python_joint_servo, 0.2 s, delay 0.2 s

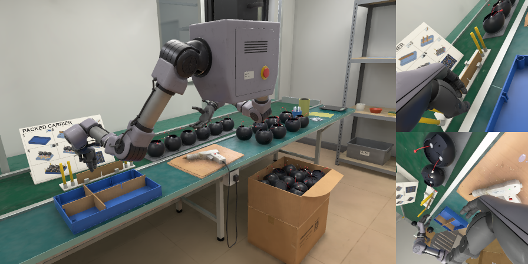R joints 16 25 95 90 -100 107, 477 -184 247, -6 98 18, 0 18 -98, 88, tips 15 -5 124, 25 98 125, 5 98 126, -15 98 122, -38 95 107. L joints 19 24 80 45 -70 -37, 556 384 100, -1 -1 -100, -86 52 0, 16, tips 15 -31 124, 22 -63 125, 5 -62 125, -11 -40 66, -27 -37 59. Torso joints 540. Base. Camera -640 746 605, 72 -62 -29, -66 -75 -4
right.servo_j([0.272, 0.432, 1.654, 1.576, -1.737, 1.863])
right.gripper.move(0.088)
right.move_thumb(0.015, -0.005, 0.124)
right.move_index(0.025, 0.098, 0.125)
right.move_middle(0.005, 0.098, 0.126)
right.move_ring(-0.015, 0.098, 0.122)
right.move_little(-0.038, 0.095, 0.107)
left.servo_j([0.325, 0.416, 1.402, 0.789, -1.222, -0.643])
left.gripper.move(0.016)
left.move_thumb(0.015, -0.031, 0.124)
left.move_index(0.022, -0.063, 0.125)
left.move_middle(0.005, -0.062, 0.125)
left.move_ring(-0.011, -0.040, 0.066)
left.move_little(-0.027, -0.037, 0.059)
torso.move(0.540)
base.move(0.000, 0.000, 0.000)

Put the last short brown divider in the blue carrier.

right.move_little(-0.038, 0.096, 0.106)
left.servo_j([0.466, 0.183, 1.211, 0.257, -1.043, -0.154])
left.move_little(-0.027, -0.038, 0.059)
